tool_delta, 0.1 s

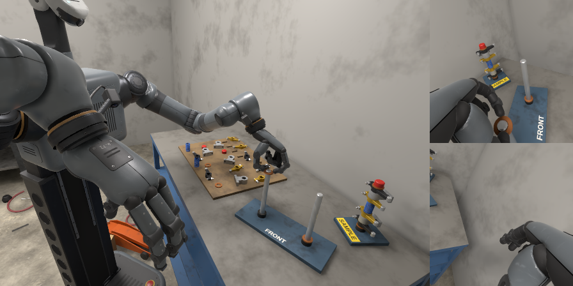R -96 255 248, 0 100 0, 90 0 -44, 96, tips 17 -13 122, 29 106 123, 6 107 125, -18 107 121. L 180 399 616, -10 94 -31, -99 -8 8, 13, tips 18 -25 108, 26 -65 109, 6 -44 68, -13 -42 60. Base. Camera 586, 1 44 90, 100 -3 0

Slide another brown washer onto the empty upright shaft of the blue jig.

R500500500 L495499512500500500497t501499499i500503499m500500500r500500499 B500500500
